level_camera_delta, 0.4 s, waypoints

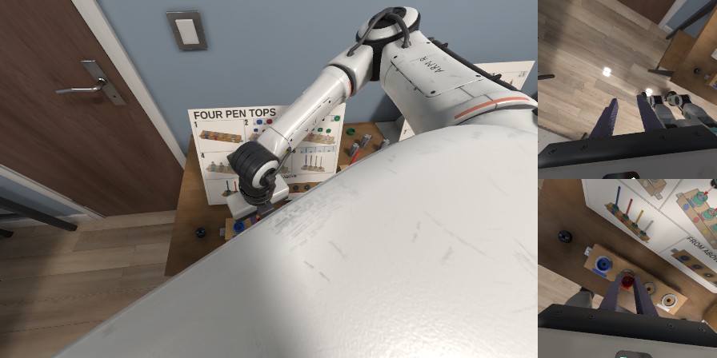R -22 493 183, 0 100 0, 88 0 48, 28. L -491 249 -79, 0 100 0, 75 0 66, 44. Base. Head -34 57. Camera 558, 0 83 55, 100 0 0

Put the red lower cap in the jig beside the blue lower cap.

R500515500500500500472 B500500500 E501500
